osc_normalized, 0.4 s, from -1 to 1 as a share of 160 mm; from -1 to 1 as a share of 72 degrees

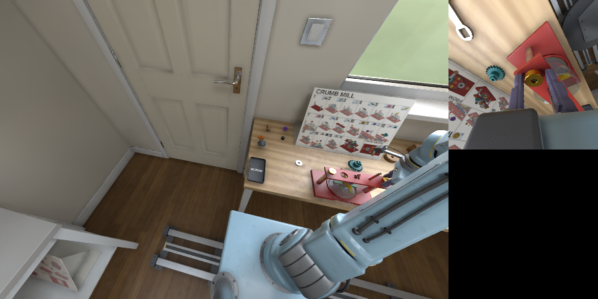R 409 -356 131, 0 -1 -100, -88 47 -1, 34. Base. Camera 12 201 660, 58 14 -80, 23 -97 0

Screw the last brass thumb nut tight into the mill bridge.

[0.000, 0.077, 0.003, -0.001, 0.004, 0.668, 0.07, 0.000, 0.000, 0.000]
